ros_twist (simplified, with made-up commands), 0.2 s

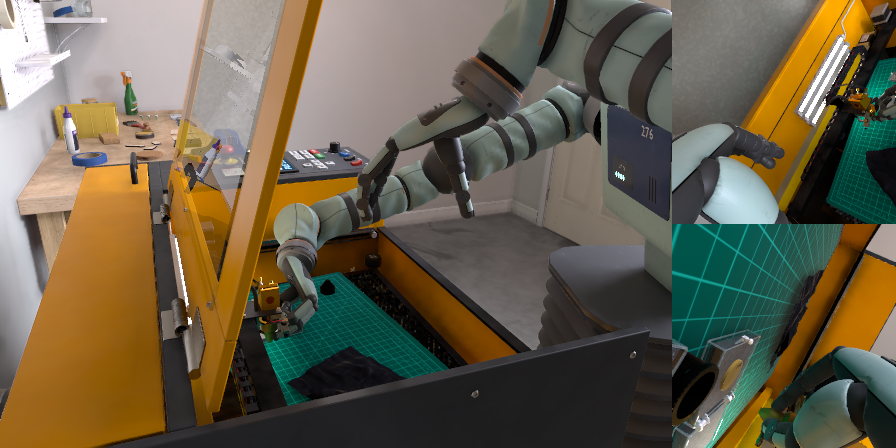R 641 117 42, 58 70 -41, -77 64 0, 0, tips 13 34 102, 14 55 106, 6 36 59. L 461 269 283, 0 0 -100, -100 0 0, 81, tips 13 10 103, 18 -89 104, 3 -90 105. Camera 521 774 459, 4 -93 -36, -100 -4 0

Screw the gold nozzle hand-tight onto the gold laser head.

right_twist: {linear: {x: 0.001, y: 0.001, z: -0.001}, angular: {x: 0.00, y: 0.00, z: 0.00}}
right_gripper: {position: 0.009}
right_thumb: {thumb_x: -0.005, thumb_y: -0.041, thumb_z: 0.004}
right_index: {index_x: -0.005, index_y: 0.041, index_z: 0.005}
right_middle: {middle_x: 0.000, middle_y: 0.000, middle_z: 0.006}
left_twist: {linear: {x: 0.000, y: 0.000, z: 0.000}, angular: {x: 0.00, y: 0.00, z: 0.00}}
left_gripper: {position: 0.081}
left_thumb: {thumb_x: 0.000, thumb_y: 0.000, thumb_z: 0.000}
left_index: {index_x: 0.000, index_y: 0.000, index_z: 0.000}
left_middle: {middle_x: 0.000, middle_y: 0.000, middle_z: 0.000}
